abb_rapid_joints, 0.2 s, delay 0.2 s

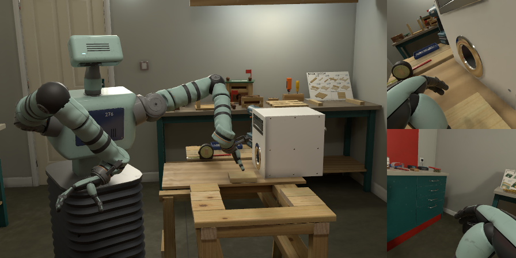R joints 119 27 -122 118 -137 126 2, 432 -187 890, 58 -33 -75, -29 -94 19, 81, tips 13 -19 99, 18 97 99, 3 98 101. L joints 35 108 -58 126 -149 113 -20, 276 546 850, 21 34 -91, 85 -52 0, 81, tips 13 19 99, 17 -97 99, 3 -98 100. Torso joints 198. Base. Camera 1514 -483 1337, -83 53 -20, 54 84 -3
T_ROB_R: MoveAbsJ [118.9,27.5,-122.4,118.3,-137.4,126.2,2.0], vmax, fine, tool0;
T_ROB_R: g_MoveTo 80.6;
T_ROB_R: Set_thumb [12.8,-18.7,98.7];
T_ROB_R: Set_index [17.6,97.3,99.5];
T_ROB_R: Set_middle [3.1,98.3,100.6];
T_ROB_L: MoveAbsJ [34.7,108.3,-58.5,126.4,-148.7,112.8,-19.6], vmax, fine, tool0;
T_ROB_L: g_MoveTo 80.6;
T_ROB_L: Set_thumb [13.0,18.8,98.9];
T_ROB_L: Set_index [17.4,-96.9,99.1];
T_ROB_L: Set_middle [3.4,-97.9,100.2];
Set_torso [198.0];
Set_base [0.0,0.0,0.0];

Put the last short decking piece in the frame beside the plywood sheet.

T_ROB_R: Set_thumb [12.2,-19.1,98.7];
T_ROB_R: Set_index [17.5,97.4,99.4];
T_ROB_R: Set_middle [3.0,98.5,100.6];
T_ROB_L: MoveAbsJ [32.7,101.8,-60.3,123.3,-154.3,112.8,-17.0], vmax, fine, tool0;
T_ROB_L: Set_thumb [12.9,19.2,98.6];
T_ROB_L: Set_index [17.3,-97.1,99.1];
T_ROB_L: Set_middle [3.4,-98.3,100.4];
Set_base [0.1,0.0,0.0];
